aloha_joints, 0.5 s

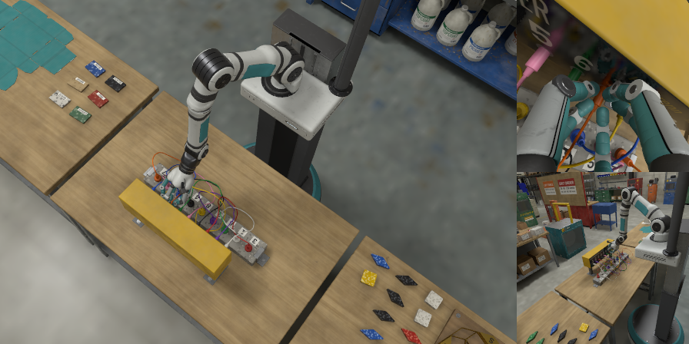R joints 14 50 123 -17 -36 111, 601 -94 173, 67 0 -74, -23 -95 -21, 24, tips 0 -21 146, 12 -4 143, 12 16 146, -12 16 147, -20 -6 147. Torso joints 935. Base. Camera 1021 524 1965, -37 -22 -90, -61 79 6
[0.250, 0.880, 2.144, -0.291, -0.624, 1.933, 0.15, 0.000, -0.021, 0.146, 0.012, -0.004, 0.143, 0.012, 0.016, 0.146, -0.012, 0.016, 0.147, -0.020, -0.006, 0.147, 0.935, 0.000, 0.000, 0.000]

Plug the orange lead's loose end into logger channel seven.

[0.283, 0.750, 2.306, -0.315, -0.662, 1.922, 0.17, 0.000, -0.021, 0.146, 0.021, -0.007, 0.147, 0.013, 0.018, 0.146, -0.013, 0.018, 0.147, -0.021, -0.007, 0.146, 0.935, 0.000, 0.000, 0.000]
